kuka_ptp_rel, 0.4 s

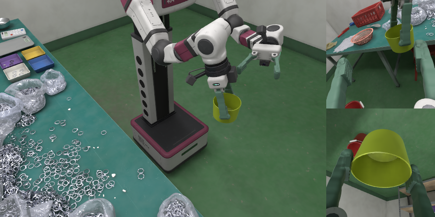R joints 49 15 83 26 -112 -12, 590 -226 202, 28 16 -95, -51 86 0, 85. L joints 40 -2 59 -101 57 -86, 579 -76 246, 38 -92 -13, -92 -36 -14, 100. Torso joints 741. Camera 917 -704 708, -59 43 -68, 62 78 -5

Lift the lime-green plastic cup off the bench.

R: PTP_REL {A1 11.08, A2 -6.89, A3 -12.41, A4 -5.33, A5 2.13, A6 2.10}
R: GRIP(79.1)
L: PTP_REL {A1 -4.66, A2 -4.21, A3 0.21, A4 3.61, A5 -9.28, A6 -0.72}
